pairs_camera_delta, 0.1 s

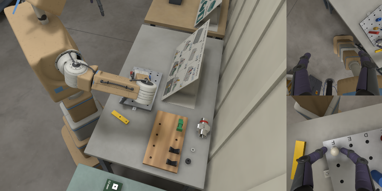R -114 18 1384, -31 37 88, 52 -71 48, 34, tips 0 -26 146, 0 25 146. L -279 -532 1311, 0 55 84, 55 70 -46, 126, tips 0 75 146, 0 -74 147. Base. Camera 1207, 0 -55 -84

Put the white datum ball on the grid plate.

R: position x=+1 y=-2 z=-3 rotation rx=-0.1 ry=+0.0 rz=+0.0 grip=+5 thumb thumb_x=+0 thumb_y=+0 thumb_z=+0 index index_x=+0 index_y=+6 index_z=+2 | base forward=+0 left=+0 turn_left=+0.0
